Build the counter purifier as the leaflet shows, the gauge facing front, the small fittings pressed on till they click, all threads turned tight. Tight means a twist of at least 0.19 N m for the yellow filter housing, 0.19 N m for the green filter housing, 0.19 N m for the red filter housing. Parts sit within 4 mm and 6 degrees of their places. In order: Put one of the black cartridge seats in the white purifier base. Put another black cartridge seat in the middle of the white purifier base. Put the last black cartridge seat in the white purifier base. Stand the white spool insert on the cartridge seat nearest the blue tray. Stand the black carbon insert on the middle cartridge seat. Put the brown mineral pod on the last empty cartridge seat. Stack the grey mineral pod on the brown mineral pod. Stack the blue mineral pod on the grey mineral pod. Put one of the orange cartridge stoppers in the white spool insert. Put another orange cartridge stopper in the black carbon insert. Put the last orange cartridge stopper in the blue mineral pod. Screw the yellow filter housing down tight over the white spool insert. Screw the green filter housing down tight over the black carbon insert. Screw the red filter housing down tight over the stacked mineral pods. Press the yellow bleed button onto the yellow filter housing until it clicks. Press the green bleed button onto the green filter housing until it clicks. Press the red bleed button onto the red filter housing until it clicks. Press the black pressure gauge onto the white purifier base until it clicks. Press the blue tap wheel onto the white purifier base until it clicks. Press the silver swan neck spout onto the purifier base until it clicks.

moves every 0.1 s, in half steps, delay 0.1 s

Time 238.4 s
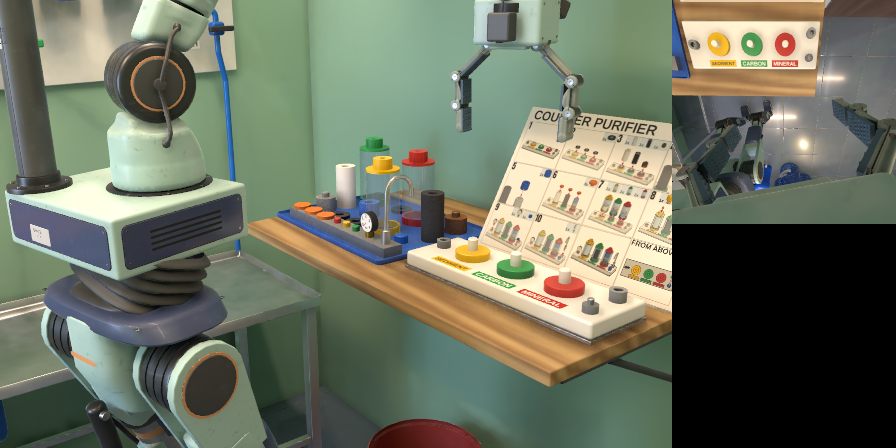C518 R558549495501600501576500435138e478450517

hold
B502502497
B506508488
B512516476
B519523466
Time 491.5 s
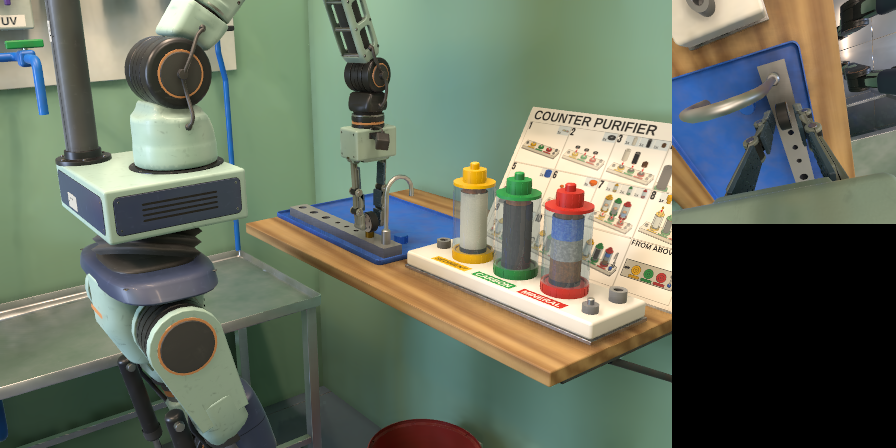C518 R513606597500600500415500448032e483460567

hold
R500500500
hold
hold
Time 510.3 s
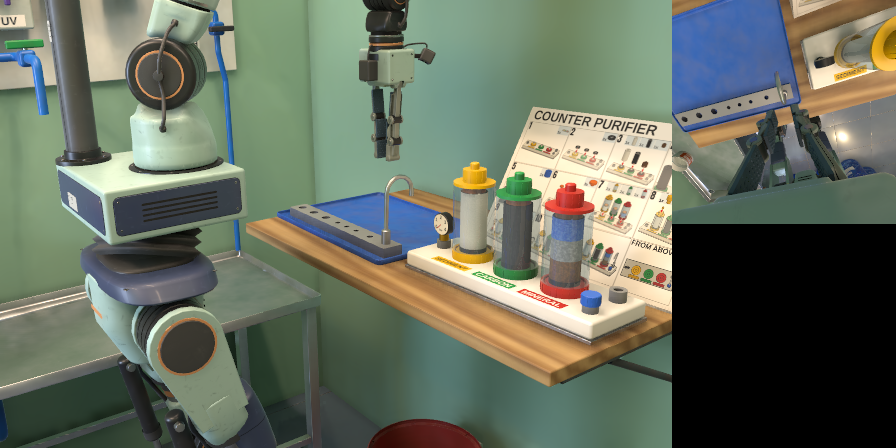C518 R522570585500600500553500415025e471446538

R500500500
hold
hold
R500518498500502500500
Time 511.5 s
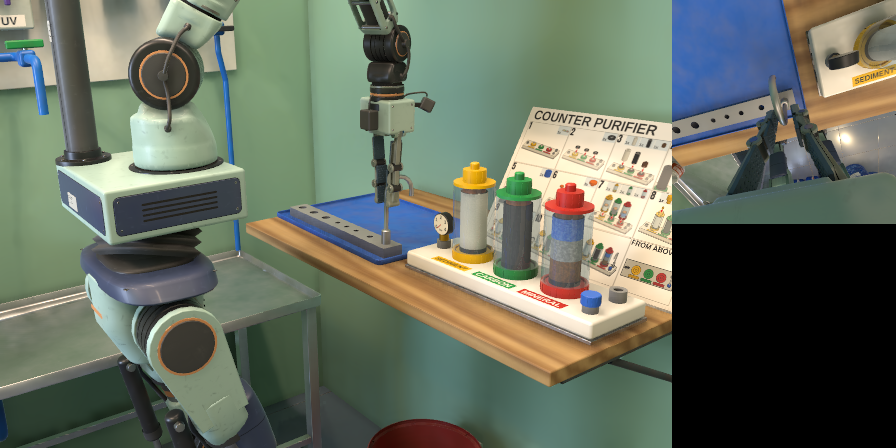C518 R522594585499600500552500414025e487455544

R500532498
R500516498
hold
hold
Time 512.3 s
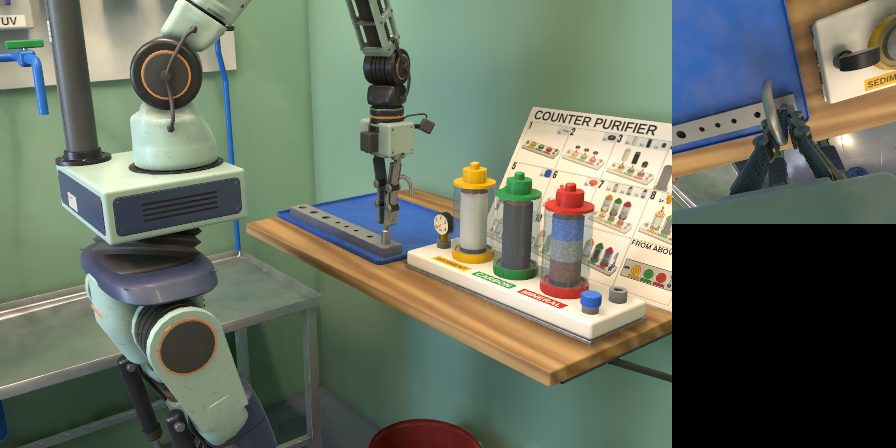C518 R521602585500600500552500414008e491459547

R500500500
hold
hold
hold
R500486500
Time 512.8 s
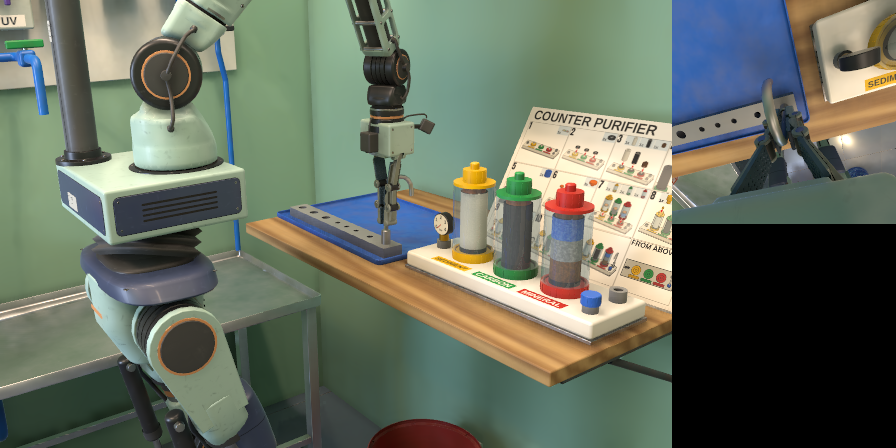C518 R521602585500600500552500414007e491459547

R500468500
R502452496500502500500
R505444488500508500500
R513430467500524500500
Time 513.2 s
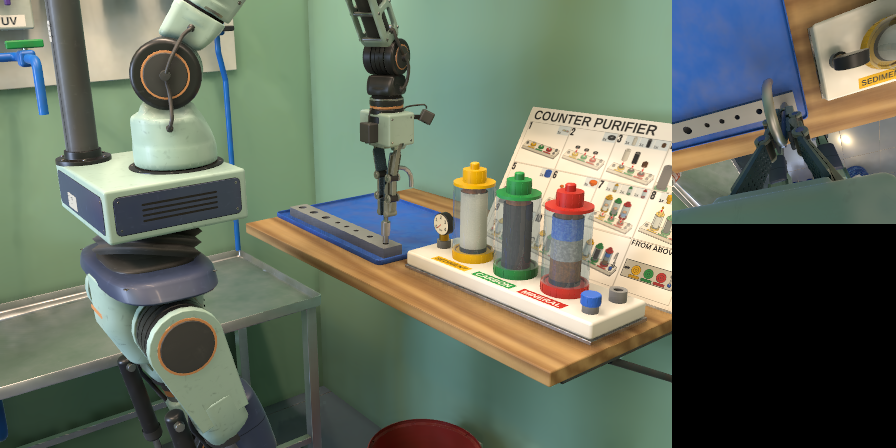C518 R522596585500600500551500414007e488456545

R522422446500538500500
R530426427500552500500
R535438415500560500500e457474461
R537450409500564500500
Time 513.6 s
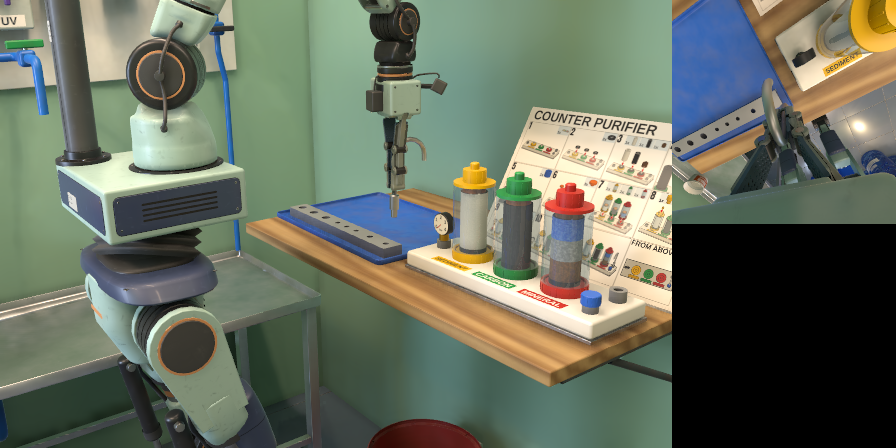C518 R526580574500600500527500404007e476448538

R538458403500568500500
R540464402498568500500
R544466400498570500500
R544472400498570500500
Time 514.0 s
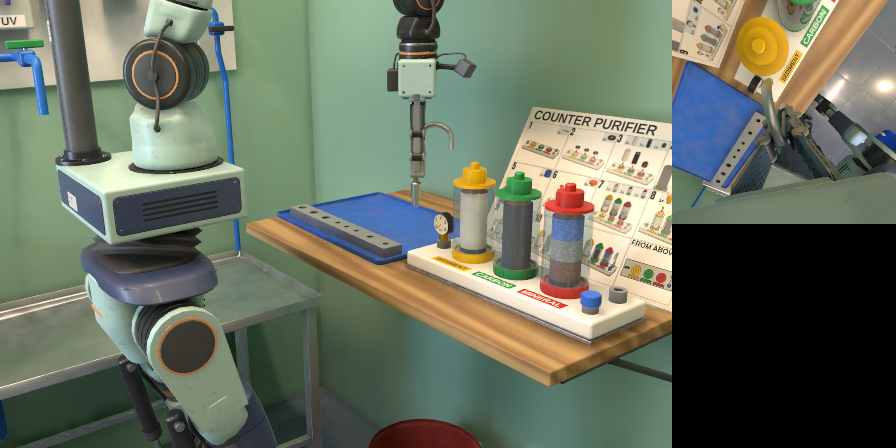C518 R534571554500600501478501402007e470445531

R546474400498572500500
R546478402498572500500
R550480400498572500500
R554484401498572500500
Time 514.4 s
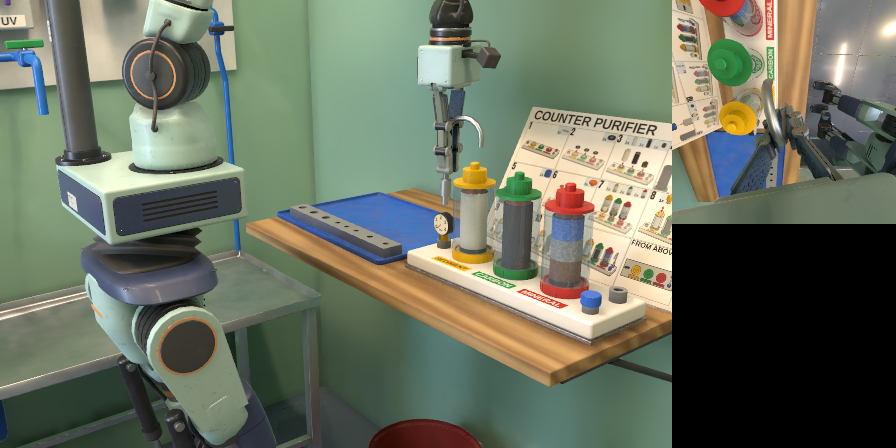C518 R544565532500600501431500427007e472446528

R557488405498570498500e536522473
R561490407498574498500
R565490409498574498500
R573494416498574498500
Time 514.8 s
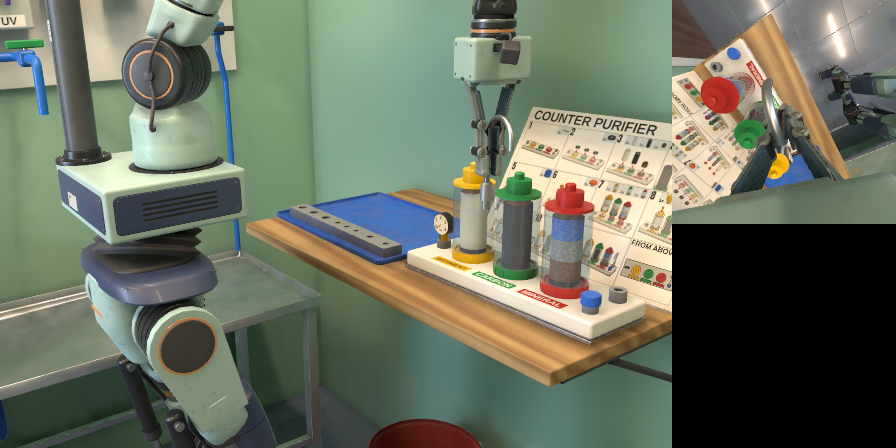C518 R556562511500600500404500474007e480451522

R582498423498574498500
R589502439498570498500
R599506456498570498500
R605514484498572498500
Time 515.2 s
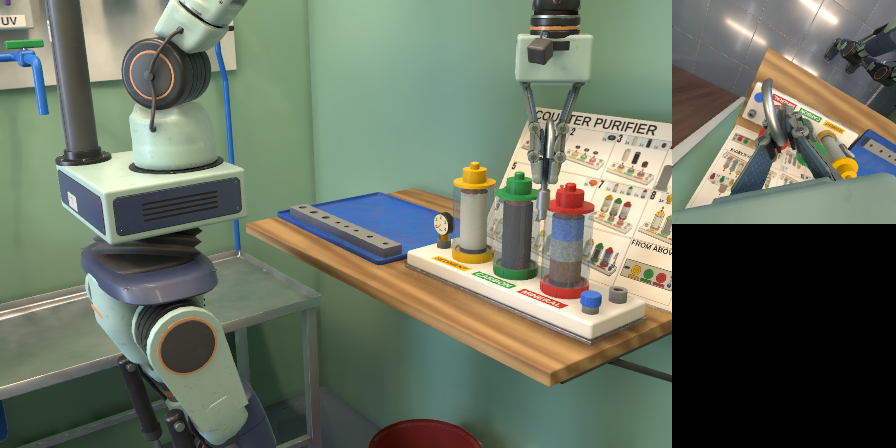C518 R573561495500600500404500528007e494463518

R605526510498570498500
R591544531498562498500
R571562540498554496500
R545578533498536496500
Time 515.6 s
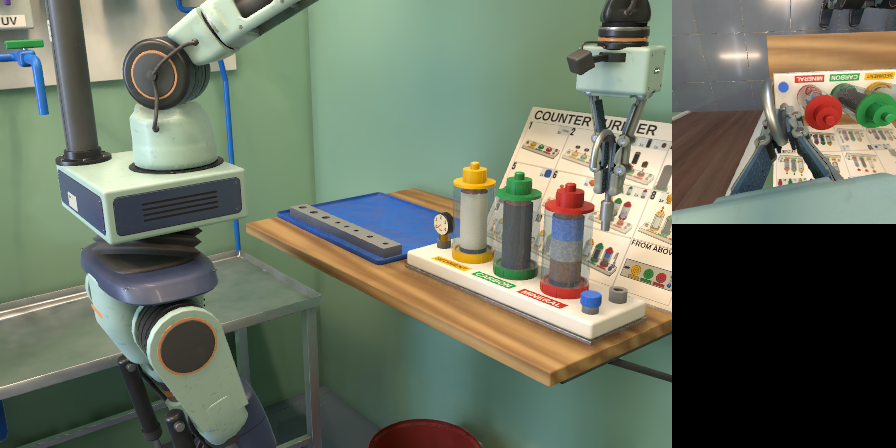C518 R595567495499600500431499572007e512485519

R524588518500518498500
R511572507502506498500
R504546502
R500520500
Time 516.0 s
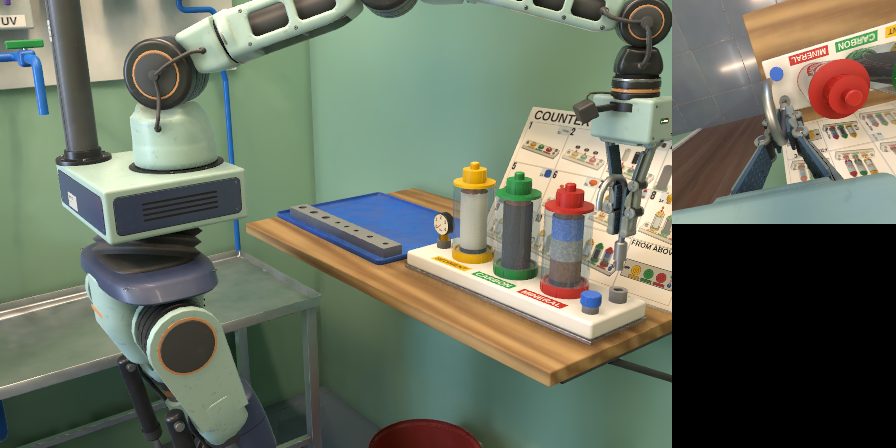C518 R601584500499600500444500583007e518498521

R498508500
hold
hold
R500512502
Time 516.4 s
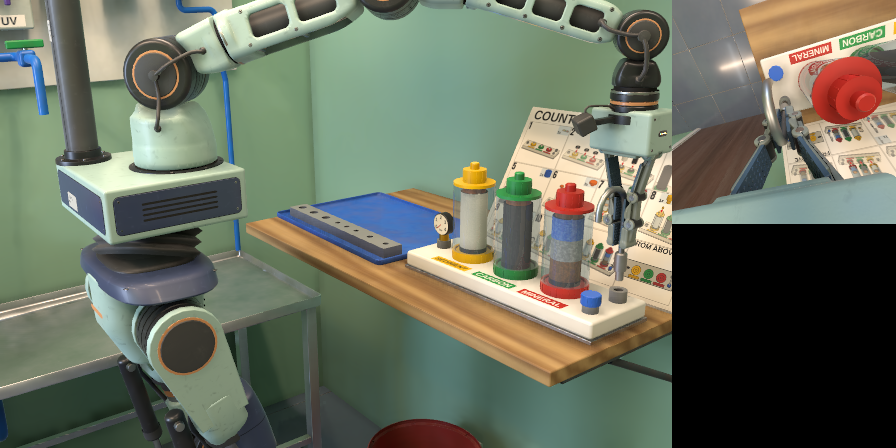C518 R601586500500600500444500583007e518498521

R502526502
R502532502
R502526502
R500526500
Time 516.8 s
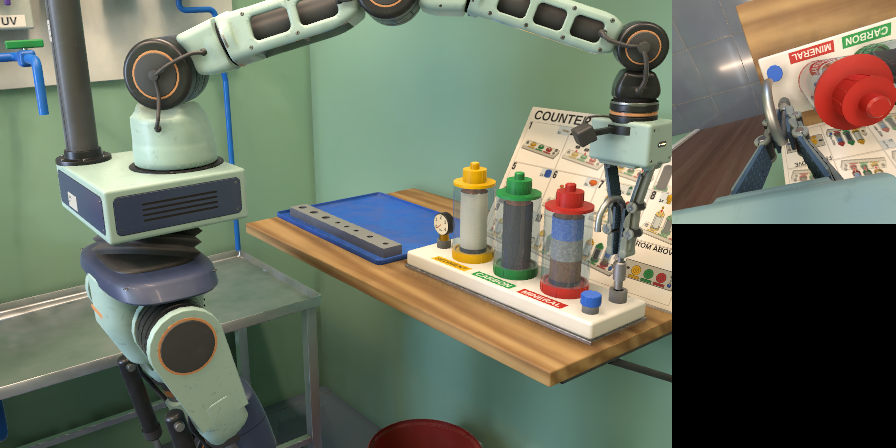C518 R602591500500600500444500583007e519501521

R498528500
R498526500
R498530500
R498532500
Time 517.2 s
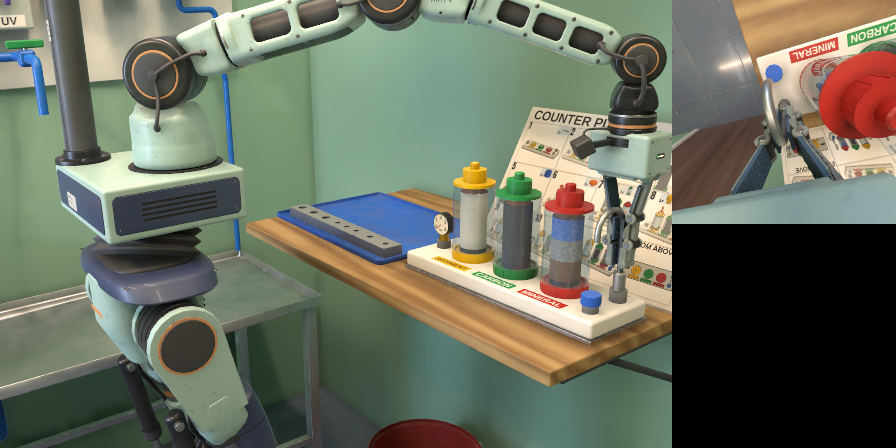C518 R602594500501600500444501583007e519502521

R498528500
R498512500
R498496500
R498494500
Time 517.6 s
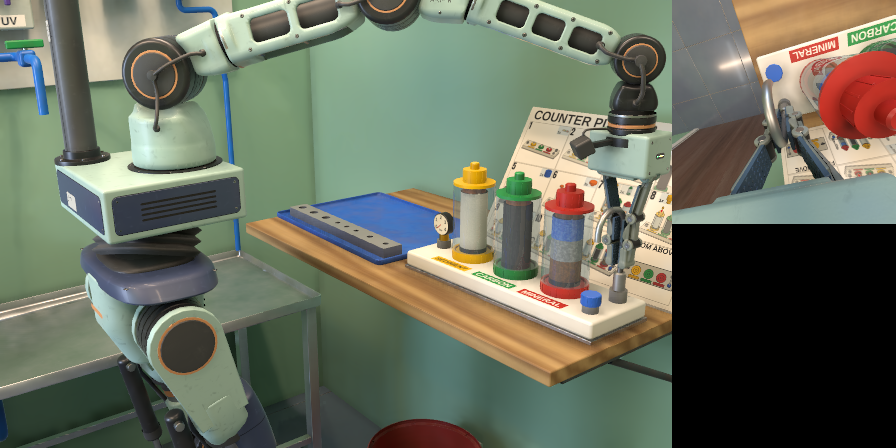C518 R602594500501600500444501583007e519502521

R498492500
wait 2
R498496500
R498498500500498500512
hold
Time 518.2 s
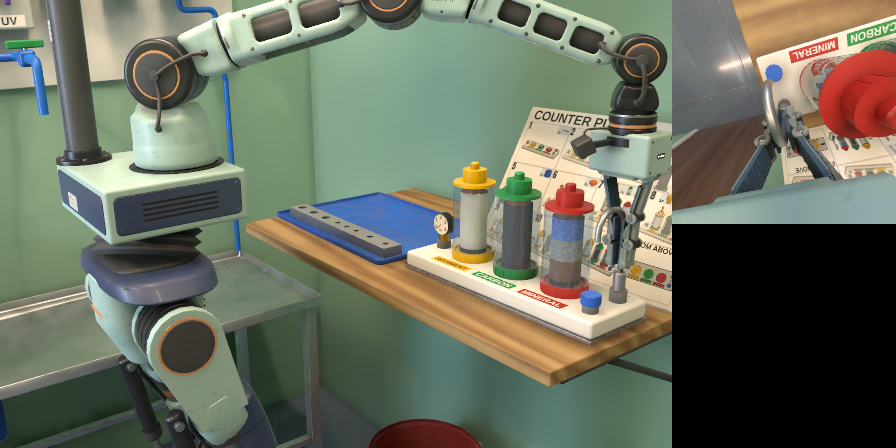C518 R602594500500600500444500583007e519502521

hold
hold
R500498500
R500484500
